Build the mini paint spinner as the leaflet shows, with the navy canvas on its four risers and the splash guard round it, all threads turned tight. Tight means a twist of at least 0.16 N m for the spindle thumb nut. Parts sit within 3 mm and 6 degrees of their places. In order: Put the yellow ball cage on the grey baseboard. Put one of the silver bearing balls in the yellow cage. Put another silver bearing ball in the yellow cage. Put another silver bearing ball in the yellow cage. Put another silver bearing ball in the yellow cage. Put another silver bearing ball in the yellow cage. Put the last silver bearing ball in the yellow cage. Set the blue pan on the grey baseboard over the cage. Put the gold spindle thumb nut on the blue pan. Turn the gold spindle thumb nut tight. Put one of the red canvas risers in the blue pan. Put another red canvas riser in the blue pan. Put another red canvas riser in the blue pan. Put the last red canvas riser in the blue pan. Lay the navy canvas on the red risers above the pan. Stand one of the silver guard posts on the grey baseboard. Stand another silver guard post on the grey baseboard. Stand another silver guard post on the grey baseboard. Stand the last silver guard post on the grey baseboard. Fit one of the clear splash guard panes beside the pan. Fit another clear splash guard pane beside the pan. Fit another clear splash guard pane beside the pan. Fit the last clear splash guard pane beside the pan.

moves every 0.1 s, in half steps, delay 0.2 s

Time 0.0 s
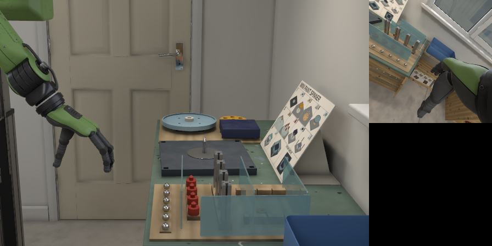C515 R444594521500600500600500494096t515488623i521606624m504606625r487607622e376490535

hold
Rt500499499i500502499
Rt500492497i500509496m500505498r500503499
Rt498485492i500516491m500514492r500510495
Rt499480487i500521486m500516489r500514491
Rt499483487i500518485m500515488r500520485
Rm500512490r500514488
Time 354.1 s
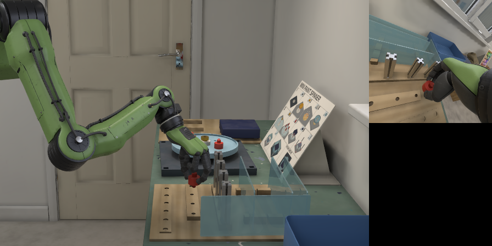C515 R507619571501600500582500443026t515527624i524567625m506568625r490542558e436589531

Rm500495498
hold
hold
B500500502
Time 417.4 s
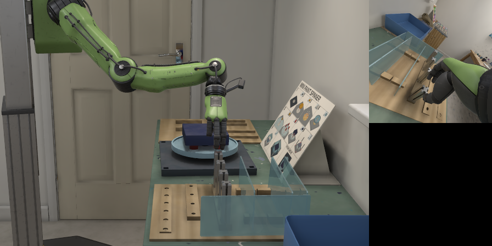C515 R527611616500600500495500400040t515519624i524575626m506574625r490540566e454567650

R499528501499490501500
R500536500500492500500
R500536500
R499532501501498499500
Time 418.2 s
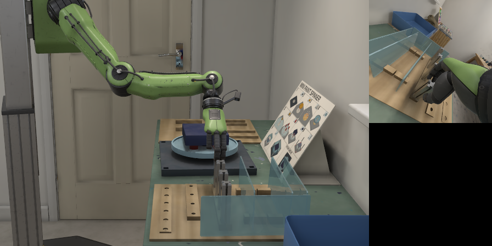C515 R526621616500600499503499400040t515519624i524575626m506574625r490540566e451571651

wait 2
Rt500506500i500493500m500495500
hold
Rt500506500i500493499m500495500
Rt500505500i500493499m500495500
Rt500504500i500494500m500495500
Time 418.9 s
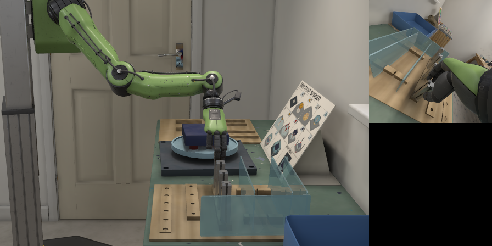C515 R526621616500600499503499400032t515523624i524569626m506570625r490540566e451571651

Rt500504500m500495500
Rt500499500i499501500m500495500
Rm500495500
Rt501509498i499494499m500498499r500500499
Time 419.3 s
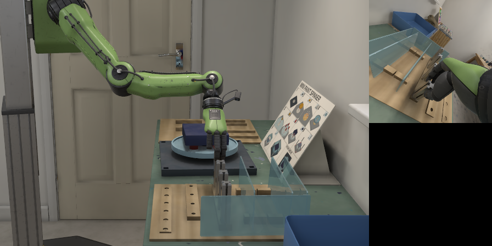C515 R526621616500600499503499400022t515527625i524564626m506564625r490540566e451571651

Rt502519495i499490498m500496498r500500497
Rt502525492i499487496m499493496
Rt502522493m499491496r500500497
Ri498487496m499490496r500500497
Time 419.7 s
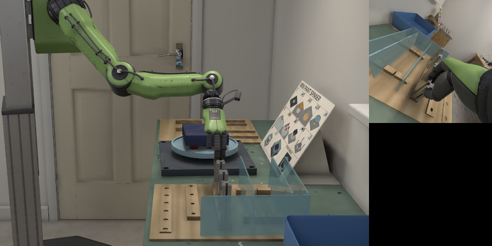C515 R526621616500600499503499400019t515529624i524563626m507563625r490540564e451571651

hold
Rr500500497
hold
Rt503522493i498488496r500501497
R499488501500502500500
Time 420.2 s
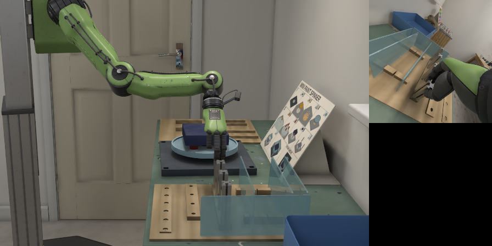C515 R526621616500600499503499400018t515529624i524562626m506563625r490540561e451571651

R500468503500508500500
R501452504500508500500r500501498
R504442510500506500500
R504444523500500500500
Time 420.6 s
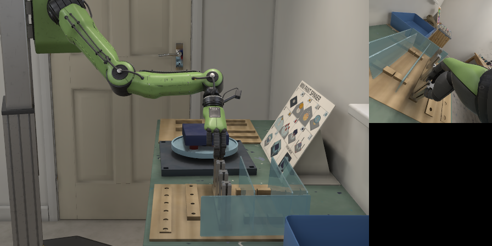C515 R526618616500600499500499400018t515529624i524562626m506563625r490541558e451570651

R508452539500490500500
R511464554501478501500
R514468567501470501500
R516468572500466500500
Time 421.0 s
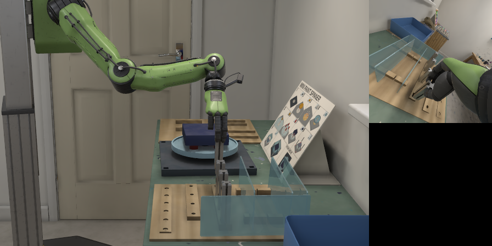C515 R527608620500600499500499400018t515529624i524562626m506563625r490542556e453568650

R516470572500464500500
R516472569500464500500
R516474569500464500500
R517474570501464501500
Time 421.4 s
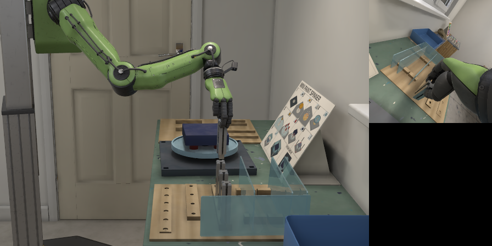C515 R530600636500600499526499403018t515529624i524562626m506563625r490542556e452571653

R517472570501464501500
R518472572500464500500
R517472573501464499500
R517472573500464500500
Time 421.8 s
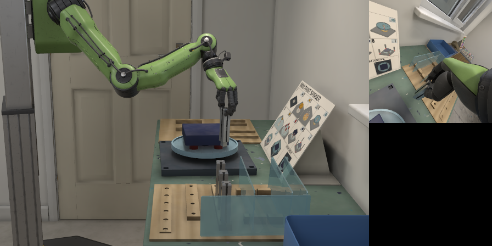C515 R534594650500600499551500414018t515529624i524562626m506563625r490542556e453573658

R517472573500464500500
R517474576500466500500
R517482579500464500500
R518492578500464500500
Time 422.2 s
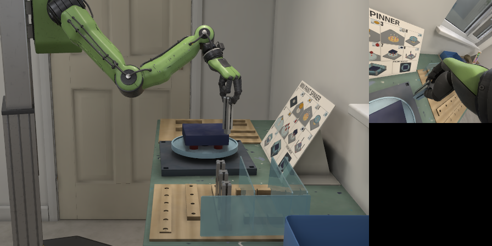C515 R537588666500600499572499431018t515529624i524562626m506563625r490542556e456575665

R518500580500464500500
R519510582501466501500
R519520585501466499500
R520530586501464499500
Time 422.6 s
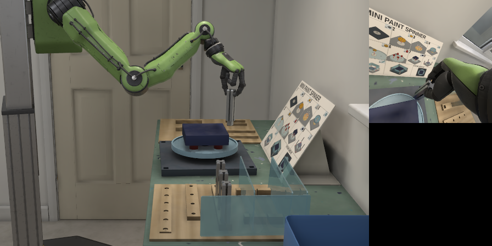C515 R540586680500600499586500450018t515529624i524562626m506563625r490542556e459577675

R520538589500464500500
R520544592500464500500i498487495m500491496r500501499
R520548592501466499500
R519550590501468499500
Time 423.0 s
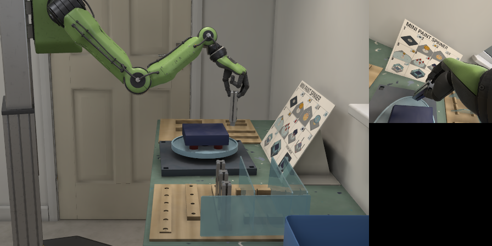C515 R545592700500600500597500477018t515529624i524562626m506563625r490542556e460579687

R519552590500470500500
R516550582500474500500
R514548567501480499500
R509544546501486499500
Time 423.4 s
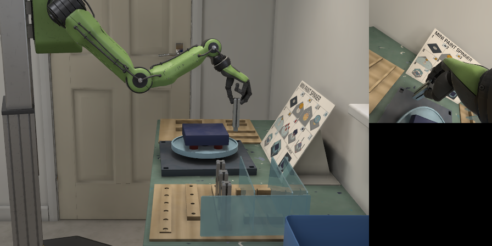C515 R550603720500600500600500502018t515529624i524561625m506562625r490543555e459580699

R504538526501492499500
R502528511500496500500
hold
hold
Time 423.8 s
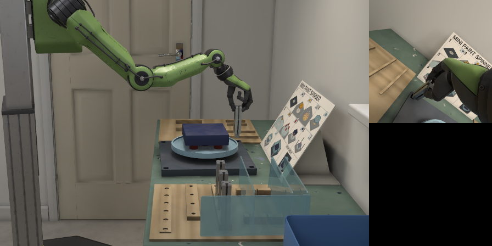C515 R552612730500600500599500513018t515529624i524561625m506562625r490543555e459579705

R499498501
hold
hold
hold
R500500497503504497500
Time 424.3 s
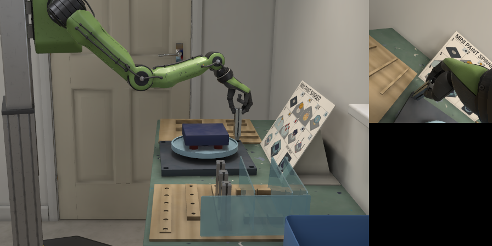C515 R552615731500600500599500514018t515529624i524561625m506562625r490543555e459579706

R500502494506508498500
R502502493506510500500
R502500493506510500500
hold
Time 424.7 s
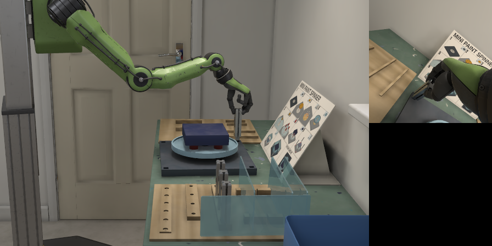C515 R552615730501600502599499510018t515529624i524561625m506562625r490543555e459580705

hold
hold
hold
R501500501
R501502501501502501500
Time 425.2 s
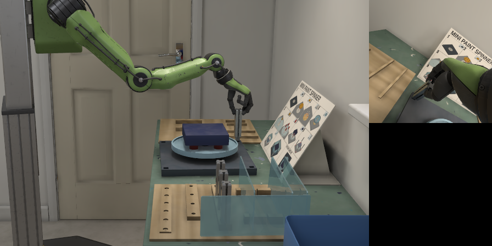C515 R553615730501600504600499507018t515529624i524561625m506562625r490543555e459580704

hold
R500502500
R500504500
R500508500
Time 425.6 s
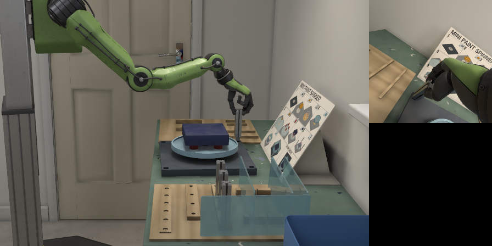C515 R553615730500600505600499506018t515529624i524561625m506562625r490543555e459580705

R500510500
R499510501
hold
hold
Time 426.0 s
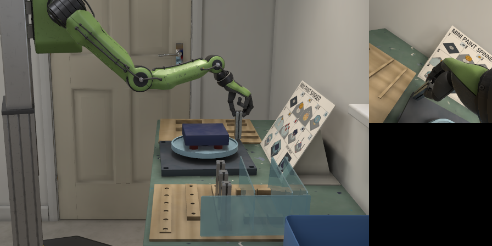C515 R553617730500600505600500506018t515529624i524561625m506562625r490543555e459580705

R500500500
Rt504522493i497487495m500492497
hold
R500498500
hold
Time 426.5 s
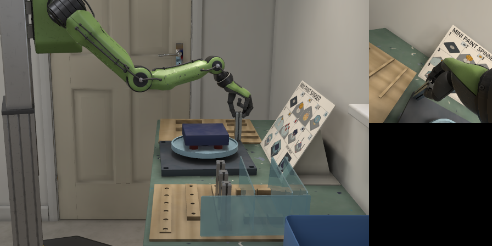C515 R553618730500600505600500506018t515529624i523562625m507562625r490543555e459580705

hold
hold
R500498500
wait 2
R500510500
R500520500
R499516501t502522493
